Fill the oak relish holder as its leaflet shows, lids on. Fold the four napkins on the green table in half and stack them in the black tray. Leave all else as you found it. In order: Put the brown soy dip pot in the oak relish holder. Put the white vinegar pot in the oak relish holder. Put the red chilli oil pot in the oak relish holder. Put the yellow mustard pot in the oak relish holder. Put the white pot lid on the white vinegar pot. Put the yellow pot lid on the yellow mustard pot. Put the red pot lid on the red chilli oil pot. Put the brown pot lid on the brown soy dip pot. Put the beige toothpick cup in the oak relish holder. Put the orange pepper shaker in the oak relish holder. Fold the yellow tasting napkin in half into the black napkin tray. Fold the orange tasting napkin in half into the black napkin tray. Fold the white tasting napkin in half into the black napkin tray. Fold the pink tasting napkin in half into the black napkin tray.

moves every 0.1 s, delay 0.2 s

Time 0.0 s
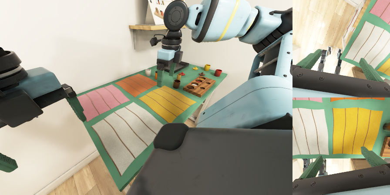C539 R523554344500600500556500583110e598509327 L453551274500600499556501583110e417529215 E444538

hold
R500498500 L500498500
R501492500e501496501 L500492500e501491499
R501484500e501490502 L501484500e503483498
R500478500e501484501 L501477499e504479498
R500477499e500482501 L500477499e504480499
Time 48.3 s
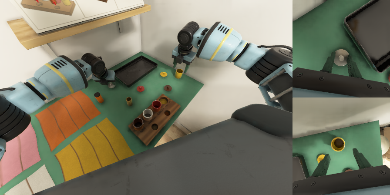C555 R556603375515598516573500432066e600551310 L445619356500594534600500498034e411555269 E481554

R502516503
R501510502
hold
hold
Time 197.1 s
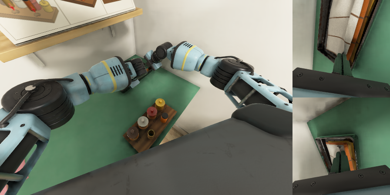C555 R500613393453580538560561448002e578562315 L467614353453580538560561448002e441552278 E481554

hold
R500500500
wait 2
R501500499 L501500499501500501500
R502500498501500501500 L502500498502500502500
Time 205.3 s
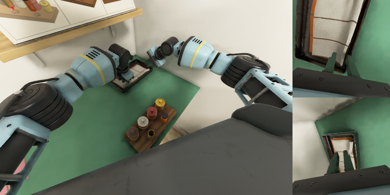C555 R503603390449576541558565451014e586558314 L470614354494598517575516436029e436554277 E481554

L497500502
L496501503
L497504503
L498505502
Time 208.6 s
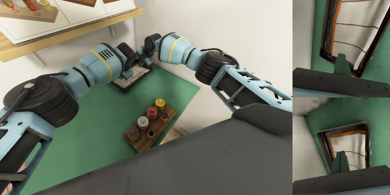C555 R490608394463587532566549443000e560556317 L461610362465589530567546442000e445550278 E481554

hold
hold
R501503500 L501502499
R502505500500500499500 L503505497
R504507500499500498500 L504508496
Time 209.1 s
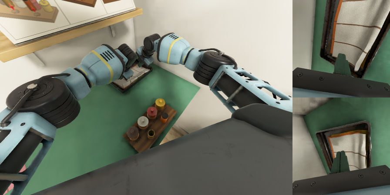C555 R490609394463588532566548442000e559556317 L461611362465588531567547442000e444551278 E481554

R504508499498499498500 L504508495499500499500
R505508498498500498500 L505508494498500498500
R505506497498500497500 L506507493498500497500
R506504496497500496500 L507504493497500497500
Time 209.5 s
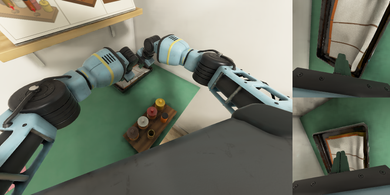C555 R492613393466589529568545442000e558557317 L463614360466589529568545442000e444552278 E481554

R506502495497500496500 L507502493496500496500
R506501495497500496500 L507502494496500496500
R505500496496500496500 L506501495497500496500
R504500496496500496500 L506501495497500495500
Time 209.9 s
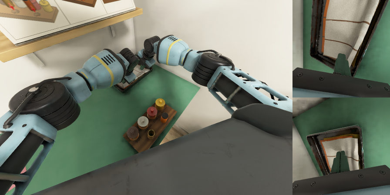C555 R494614391471592526570539440000e558557317 L466615357471592525570539440000e443553278 E481554

R504501496497500496500 L504501496496500495500
R505501496497500496500 L505501496496500496500
R504501497497500497500 L506501496497500497500
R503501497498500497500 L504501496497500497500
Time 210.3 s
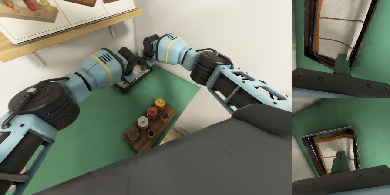C555 R496614389477595520572531438000e556556317 L469616355478595520572530438000e443553277 E481554

R502501498498500498500 L503501497498500497500
R501500499498500498500 L502501498499500498500
R501500499 L501501499499500499500
hold
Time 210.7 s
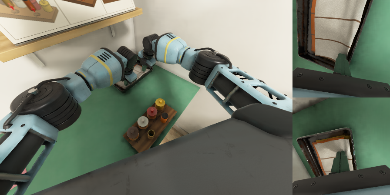C555 R497615389480596517573527437000e553555317 L470616353481597517573525437000e443554277 E481554

L501500500
hold
hold
R500497501500500501500 L499497500
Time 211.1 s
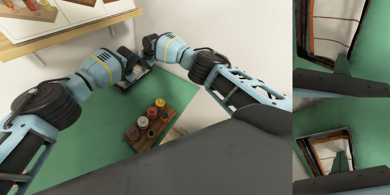C555 R497615388481597517573526437000e553555317 L470617353482597516573524437000e443554277 E481554

R500494501501500502500 L499493500501500501500
R500491501503500503500e514494503 L498490500503500503500
R500489501504500504509 L499489499504500505514
R501488501505500505500 L499489499505500506509
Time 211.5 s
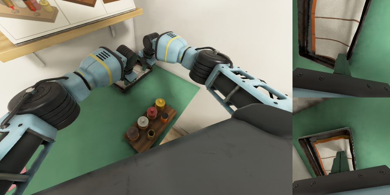C555 R497612389478596519572529438000e557554317 L470614353480596518573527437000e441553277 E481554

R501489499505500507513 L500489500506500507512e496490501
R501488498507500509500 L500487499507500509500
R502487496508501510505 L501486497508501510511
R505489490508502509500 L499488493509502509500
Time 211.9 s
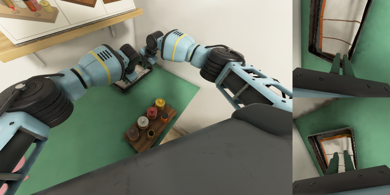C555 R498606388467590529568544441021e568554318 L470608353468590529568543441020e439549278 E481554

R506490486509503509505 L497490489509502509505
R507492483509503509500 L497492487509503509500
R507493482508503509504 L498492486509504509505
R508493482508504509500 L498492486509504509500
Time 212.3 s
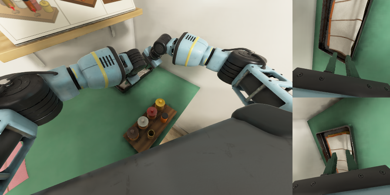C555 R500603383459581541560558445026e586555315 L469604349459581541560558445025e434546277 E481554

R508493482509504509505 L497493485508503509505
R507493482509503509500 L498492485508503509500
R507493482509503509504e526506487 L498492486509503509504
R507493483508503509500 L498493487508503509500
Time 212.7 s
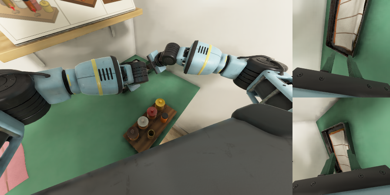C555 R504599375451568554548573451035e599559310 L468601342451569554548573451035e429543277 E481554

R507494485507503508503 L498493488507503508503e500491500
R506495488506503506500 L499494490507503507500
R505496489505502505500 L500495491505502505500
R503497492504501504500 L499496493503501504500
